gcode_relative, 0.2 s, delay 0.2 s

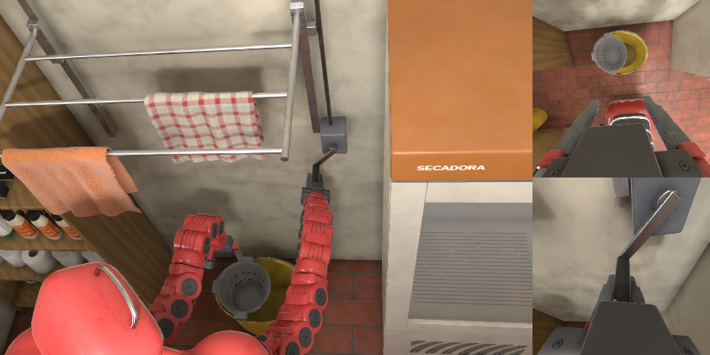R 827 -238 902, 87 11 -49, 0 -98 -22, 22. L 594 33 798, 0 0 -100, 0 -100 0, 80. Camera -85 -419 2384, 52 19 -84, 9 -98 -16

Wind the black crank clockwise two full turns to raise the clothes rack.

T1 G91 G1 X-0.3 Y0.5 Z38.3 A1.6 B0.1 C-0.1 S15.6
T2 G91 G1 X0.1 Y-0.2 Z0.0
